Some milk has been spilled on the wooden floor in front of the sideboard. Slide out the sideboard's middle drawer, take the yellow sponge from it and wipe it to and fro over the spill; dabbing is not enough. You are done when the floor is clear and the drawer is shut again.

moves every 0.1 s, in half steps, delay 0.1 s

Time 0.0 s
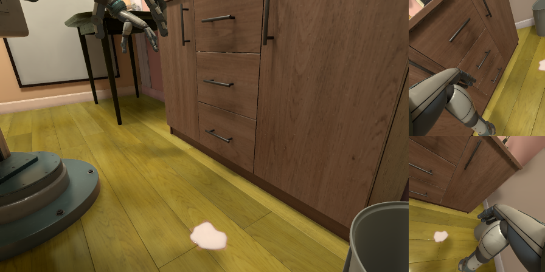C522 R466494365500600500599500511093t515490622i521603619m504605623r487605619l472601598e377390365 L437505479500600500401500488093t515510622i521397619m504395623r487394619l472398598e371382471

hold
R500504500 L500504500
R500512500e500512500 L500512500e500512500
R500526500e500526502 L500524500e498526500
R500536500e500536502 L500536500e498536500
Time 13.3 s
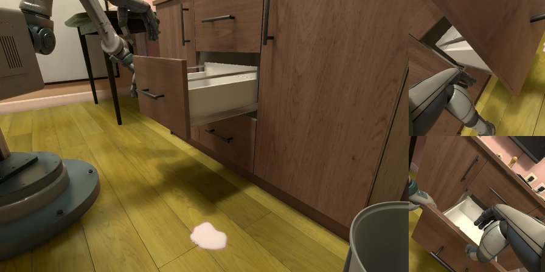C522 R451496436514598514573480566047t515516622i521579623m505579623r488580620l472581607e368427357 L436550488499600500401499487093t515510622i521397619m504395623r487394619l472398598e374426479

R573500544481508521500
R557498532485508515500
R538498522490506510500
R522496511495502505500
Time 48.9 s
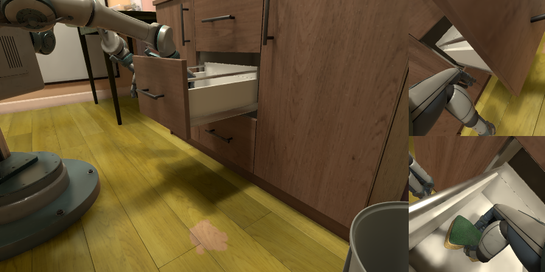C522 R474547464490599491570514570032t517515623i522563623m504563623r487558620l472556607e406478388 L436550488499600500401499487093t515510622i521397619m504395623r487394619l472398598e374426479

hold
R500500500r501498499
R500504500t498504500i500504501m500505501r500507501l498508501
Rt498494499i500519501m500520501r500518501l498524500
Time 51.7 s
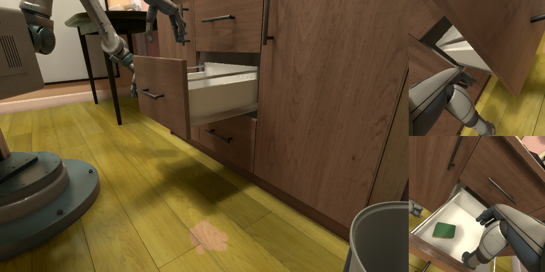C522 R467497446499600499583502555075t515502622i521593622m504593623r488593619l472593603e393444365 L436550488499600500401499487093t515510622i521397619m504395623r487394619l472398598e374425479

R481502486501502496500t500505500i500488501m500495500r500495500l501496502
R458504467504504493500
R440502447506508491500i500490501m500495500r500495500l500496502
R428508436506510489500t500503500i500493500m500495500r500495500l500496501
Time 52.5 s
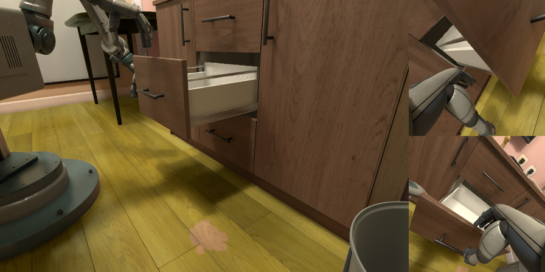C522 R446502427514599508587484547056t515509622i521577623m504584623r488583619l472586605e370430347 L436549488499600500401499487093t515510622i521397619m504395623r487394619l472398598e374426479

R470550475506500489500t500504500i500495500m500495500r500495500l500497501e462480515
R470556477504500491500t500505500i500495500m500495500r500495500l500496501e494500491
R473564480506500489500t500505500i500495500m500495500r500495500l500496501e546540438
R479570483509498486500t500504500i500495500m500495500r500495500l500496501e576574410
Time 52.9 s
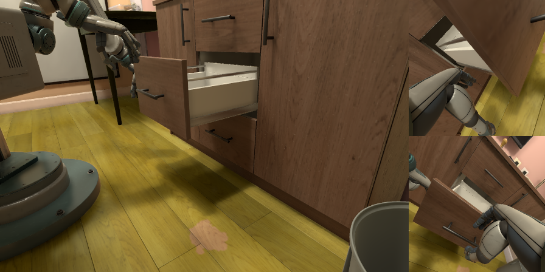C522 R439513422522597511585475546044t515514622i521570623m504577623r488577619l472583606e363427346 L436550488499600500401499487093t515510622i521397619m504395623r487394619l472398598e374425479

R488574489510498484500t500503500i500495500m500495500r500495500l500498501
R495584497507498485500t500503500i500495500m500495500r500495500l500497501
R505586503507498487500t500504500i500495500m500495500r500495500l500496501
R514580511506498489500t500505500i500494499m500495500r500495500l500495501
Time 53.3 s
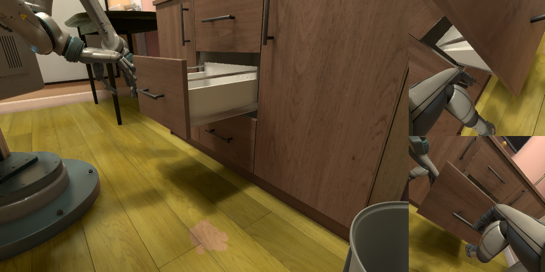C522 R437528420531593517582464545035t515518622i521565623m504572623r488572619l472580607e380445331 L436549488499600500401499487093t515510622i521397619m504395623r487394619l472398598e374426479

R525560519506498493500t500505500m500495500r500495500l500495501
R535532528503498496500t500505500i500496499m500495500r500495500l500494500
R550510535t500505500i500496499m500495500r500495500l500495500
R562502544t500505500m500495500r500495500l500495500e528500553
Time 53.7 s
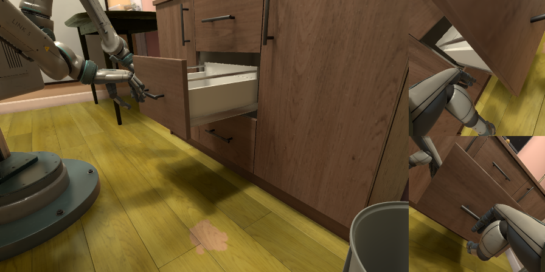C522 R442541424536591521579458545024t515523622i521559622m504566623r488566619l472574608e393458332 L436550488499600500401499487093t515510622i521397619m504395623r487394619l472398598e374425479

R575504552t500505500i500501501m500501503r500495500l500493500
R582506558t500505500m500502504r500496500
R582506560t500506500i500501500m500502503r500495500l500494500
R580506559t500506500i500497499m500501503r500496500l500496500
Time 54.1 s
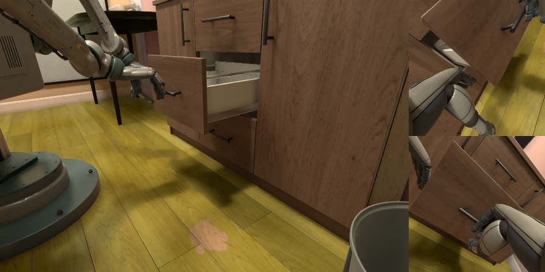C522 R459541436537590521579457545009t515530622i521558622m504550620r488558619l472565608e399459344 L436549488499600500401499487093t515510622i521397619m504395623r487394619l472398598e374426479

R578506557t500506500r500496500l500496500
R580506558t500506500i500504501r500496500l500496500e519516577
R580506558t500506500l500496500e515516583
R580506558t500506500l500496500
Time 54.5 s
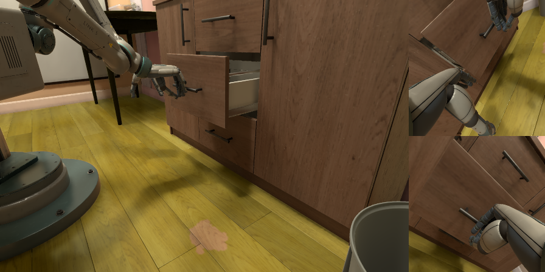C522 R476541448537590521579457545000t516537622i521554621m505546620r488553619l472560608e404463359 L436549488499600500401499487093t515510622i521397619m504395623r487394619l472398598e373426479

R582504558t499506500i501509502l500495499
R580504558t500506498i500506502m500503502l500495499
R574502554t502518491i500497499m500499500e498542589
R564500546t503522488i500493498m500497499e497550575
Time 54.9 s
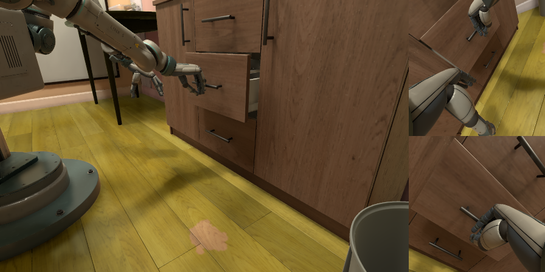C522 R493541460537591521579458545000t516542622i521558622m505548621r488552619l472554607e406469377 L436549488499600500401499487093t515510622i521397619m504395623r487394619l472398598e374425479

R548500535t500511495i500498500m500501500e496548556
R534500525t499499500i500504501m500504501e495538542
R524498521m500504502e498536528
R519498518
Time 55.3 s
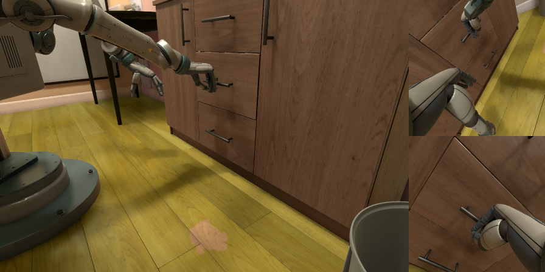C522 R502541467537591521579458545000t517545620i521557622m505545620r488552619l472554607e405478390 L436549488499600500401499487093t515510622i521397619m504395623r487394619l472398598e373425479

R514500513
Rt499506498i501509502m499511505
R500506500500500502500t499508498m499512506r499506503 L502504500
R500506500t499506499i501512504m499511506r499508503l500501500
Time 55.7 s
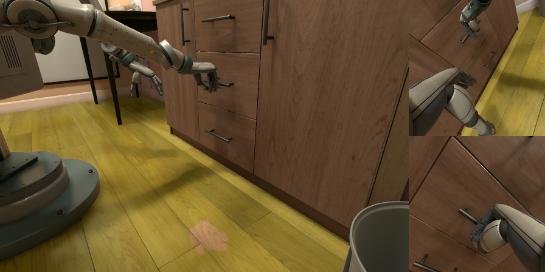C522 R504541468538590522578456544000t516537622i520545618m505535615r489545616l472554607e405482392 L436549488499600500401499487093t515510622i521397619m504395623r487394619l472398598e374425479

R500506502497500504500t498503499i501513504m498516507r499506502l500503501
R500506502t498501499i501513505m498515506r499505501l500504501
Ri502515505m498518507r499507502 L502504502
R502506500500500500500t498502499i502518506m497522509r499510503
